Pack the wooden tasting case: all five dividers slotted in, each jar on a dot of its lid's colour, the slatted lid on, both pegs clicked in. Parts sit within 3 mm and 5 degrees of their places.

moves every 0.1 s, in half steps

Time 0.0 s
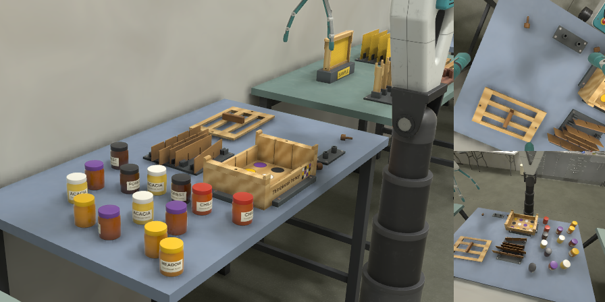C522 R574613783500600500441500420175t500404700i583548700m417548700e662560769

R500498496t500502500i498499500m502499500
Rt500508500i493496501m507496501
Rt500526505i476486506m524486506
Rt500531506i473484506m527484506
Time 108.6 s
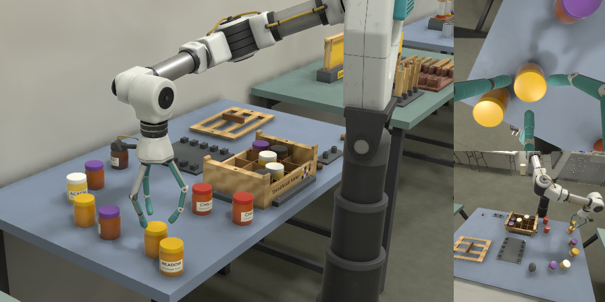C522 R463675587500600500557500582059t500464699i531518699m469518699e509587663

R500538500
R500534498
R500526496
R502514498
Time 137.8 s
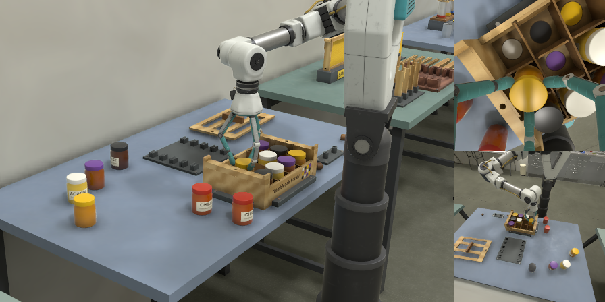C522 R516676672501600499600499491046t500470699i525514699m473515699e578585733

R502522496
R500508496i487490496m514489496
hold
hold
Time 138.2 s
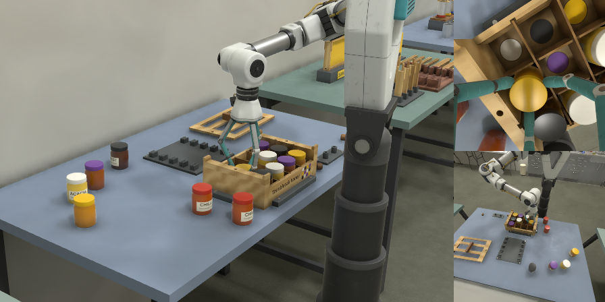C522 R516679671500600499600500491047t500470699i525513699m473515699e578587732

R500498498
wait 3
Rt500509498i490493497m510492497
Rt500503499i497498499m503497499
R502496496t500499500i501500500m499500500
R502492496t500499500i501501500m499501500
R502478498t500499500i502501500m498501500
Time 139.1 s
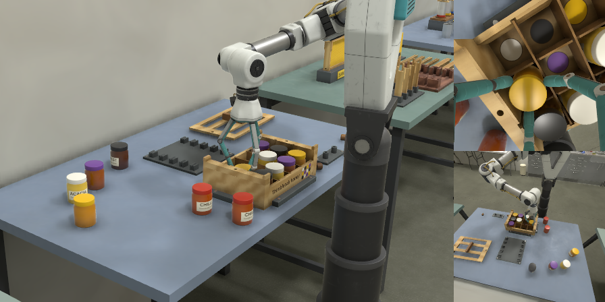C522 R516679671500600499600500491050t500467699i527514699m472516699e578587732

R500462500t500499500i502501500m498501500
R490444505500502500500t500499500
R477436516500504500500t500499500
R445450538500510500500i502502500e485472507
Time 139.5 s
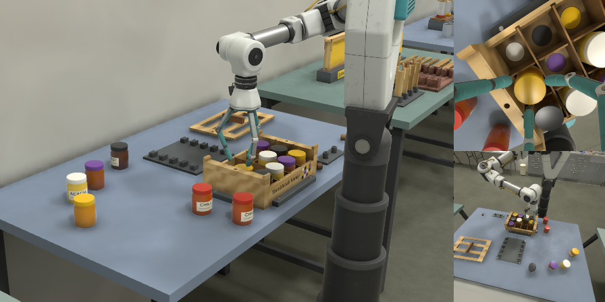C522 R514670673500600499599500490054t500466699i528515699m470516699e578584733

R415470559500514500500m500501500
R389492577500518500500
R379504584500518500500
R376510588502520500500i500501500
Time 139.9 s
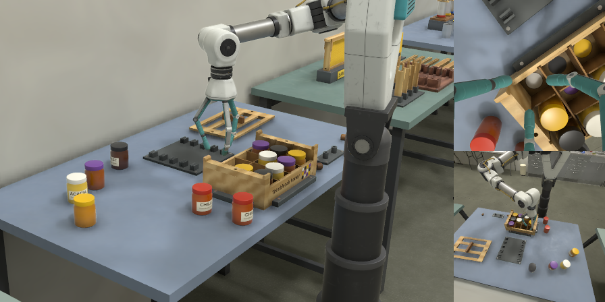C522 R496669686501600499598499481055t500466699i530516699m470517699e572582733

R376510590502520500500
R376510590502520502500
R376510590502520502500
R376508588502520502500
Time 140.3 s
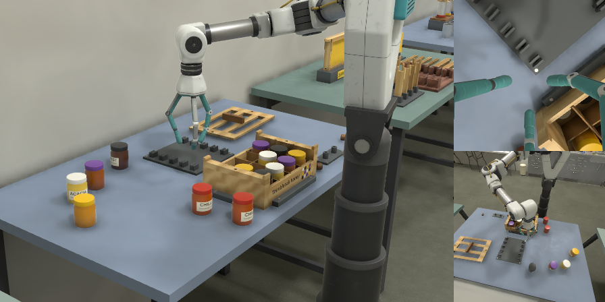C522 R475671701501600499595499469055t500466699i530517699m470517699e561583728

R378510588502520502500
R381510584502518502500
R389508581502518502500
R410506563502514502500
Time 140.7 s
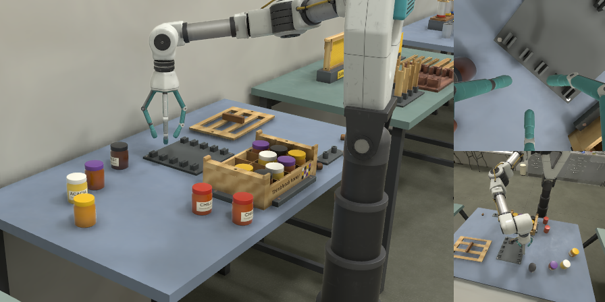C522 R456673715501600498591499459056t500466699i530517699m470517699e545583720

R438502545504510502500
R468502523
R487498509
hold
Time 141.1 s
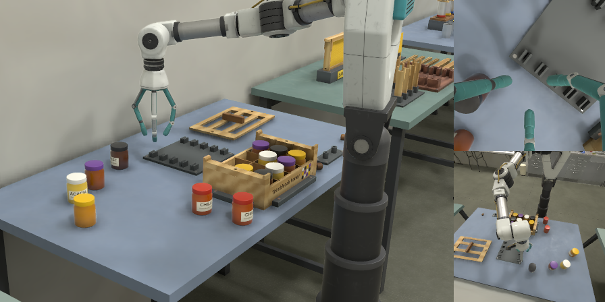C522 R450674720500600500590500456056t500466699i530517699m470517699e537582714

hold
R500498496500500500500
hold
hold
hold
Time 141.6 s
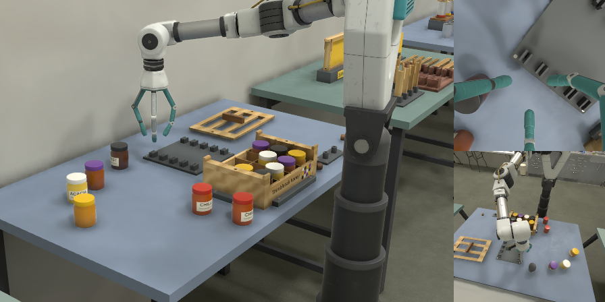C522 R449674720500600500590500456056t500466699i530517699m470517699e537582714

R502496498 B501501505
B504503518
B507505536
B510508552
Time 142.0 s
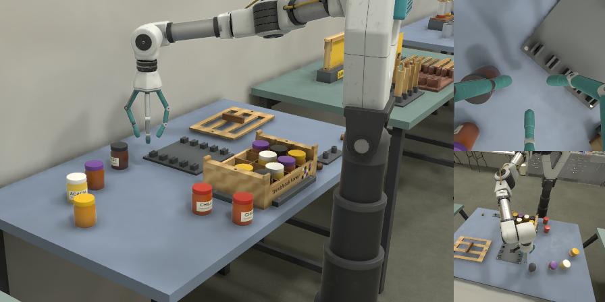C522 R442674714500600499592500461056t500466699i530517699m470517699e530582711

B512510562
B513511563
B511509558
B509507546
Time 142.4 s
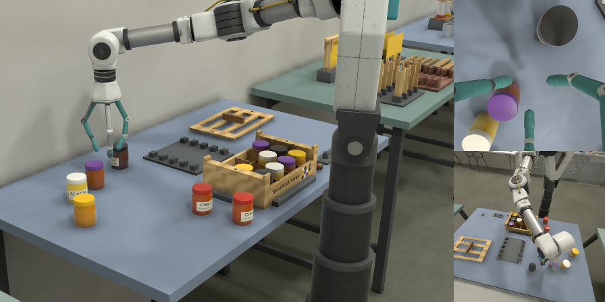C522 R417674684501600500597499478056t500466699i530517699m470517699e504582698

B505504528
hold
hold
hold
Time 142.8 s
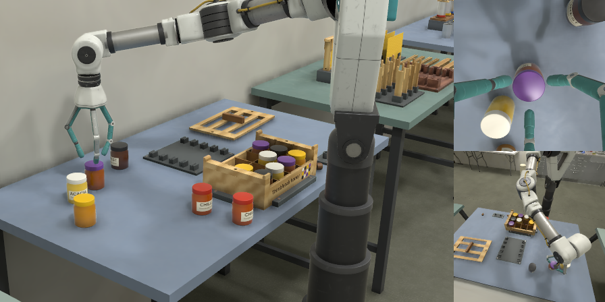C522 R412673676500600500598500482056t500466699i530517699m470517699e498582695

hold
hold
hold
hold
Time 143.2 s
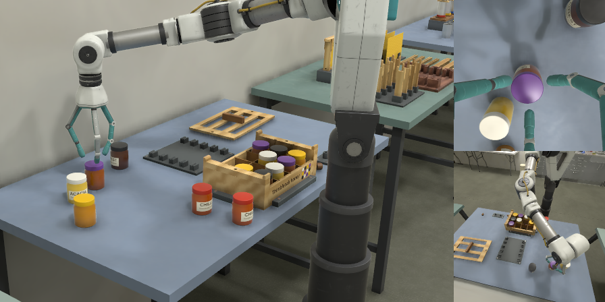C522 R412674677500600500598500482056t500466699i530517699m470517699e498582694

hold
hold
hold
R499500494t500497500i502501500m498501500
R495508492
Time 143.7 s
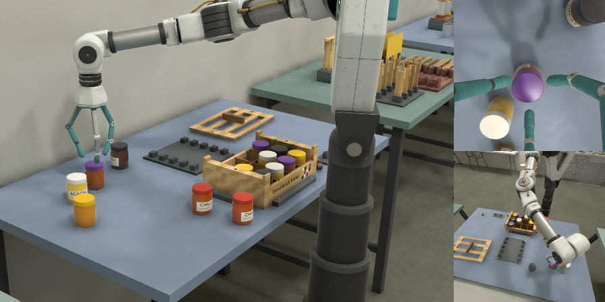C522 R412674676500600500598500482057t500465699i530517699m470517699e498582694

R495524492i502501500
R498536496
R502538498
R504532498
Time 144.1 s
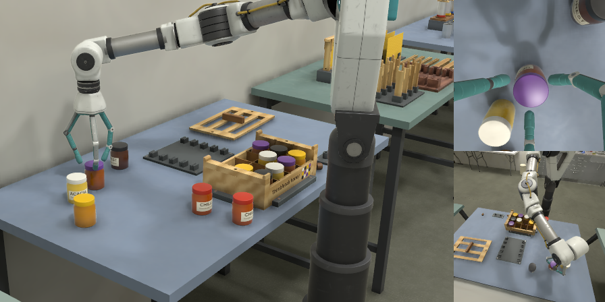C522 R411679676501600500598499482060t500463699i532518699m469518699e497584691

hold
hold
R502500498
hold
hold
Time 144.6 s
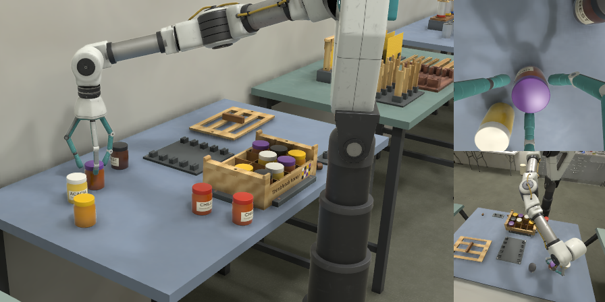C522 R411682676500600500598500482060t500463699i532518699m469518699e497585690

hold
Rt500504500i496498500m504497500
hold
Rt500504500i496498500m504498500
Rt500504500i496498500m504498500
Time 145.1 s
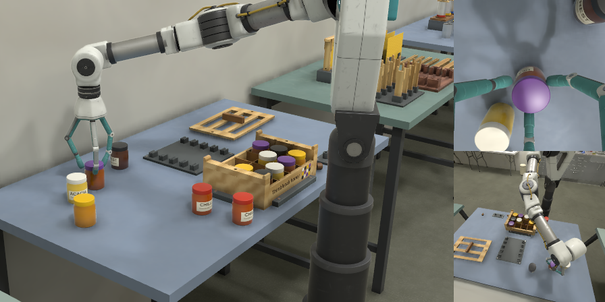C522 R411682676500600500598500482053t500467699i529517699m472516700e497585690

Rt500504500i501500500m501500500
Rt500504500i501500500
Rt500504500
Rt500504500
Ri494497499m506496499
Rt500507498i488493497m513492497
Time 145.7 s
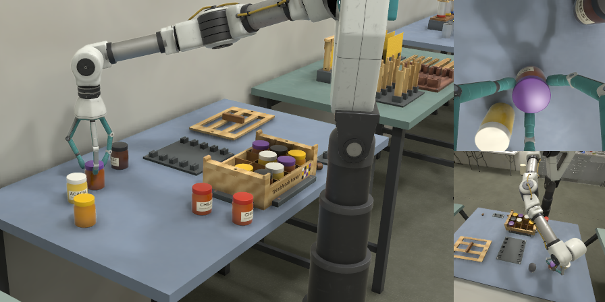C522 R411682676500600500598500482048t500472699i529516699m473516700e497585690

Rt500511497i483490496m518489495
Rm517490495
R502486498m516491495
R502468498
R502444498i484492496
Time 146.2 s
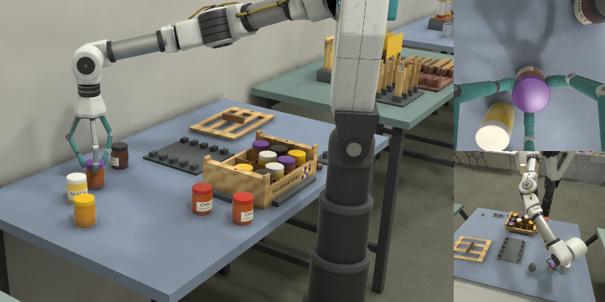C522 R411680676500600500598500482046t500473699i528516699m474515699e497585691

R502420498
R502404498
R504396496
R514398497
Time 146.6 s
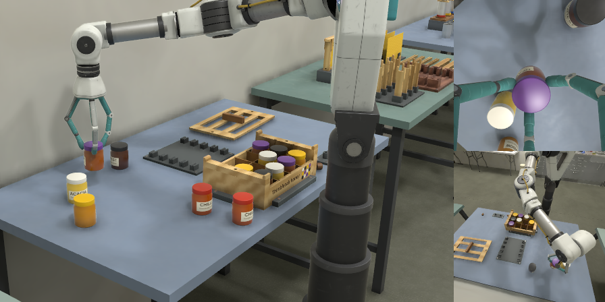C522 R411665676500600500598500482046t500473699i528516699m474515699e498579695

R530402499500502500500
R562420503500506500500
R602442507500512500500
R638466510500516498500
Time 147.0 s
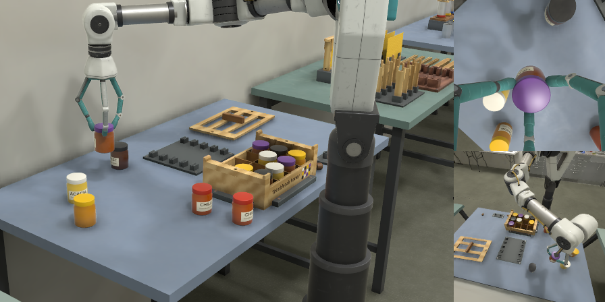C522 R422653677499600500598501478046t500473699i528516699m474515699e504575706

R660482509500518498500
R668490510500518498500
R670494508500518498500
R670494508498518498500
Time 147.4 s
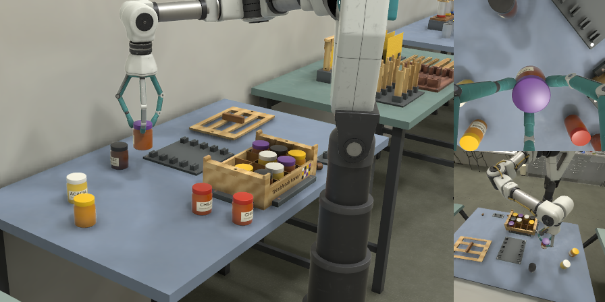C522 R449652679499600501595501468046t500473699i528516699m474515699e523574722

R670496508498518498500
R672496508498518498500
R670496508500518498500
R670496508500520498500
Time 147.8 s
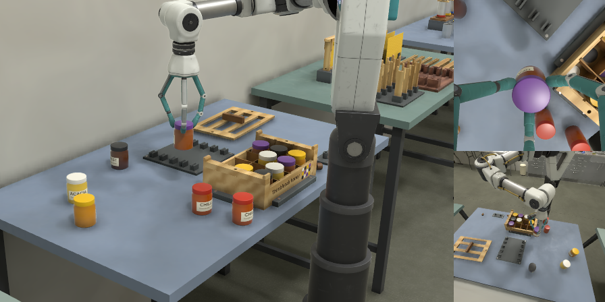C522 R476652681499600500591501459046t500473699i528516699m474515699e545570733

R668496508500520498500
R670496508500518498500
R670494508498518498500
R664500508498518498500
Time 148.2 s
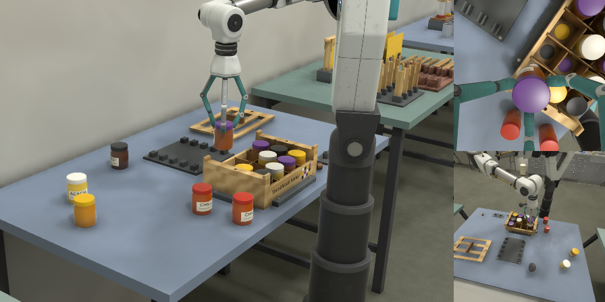C522 R504652683499600500586501449046t500473699i528516699m474515699e567560739

R654510507498516498500
R624524506500514498500
R580538503
R540536499
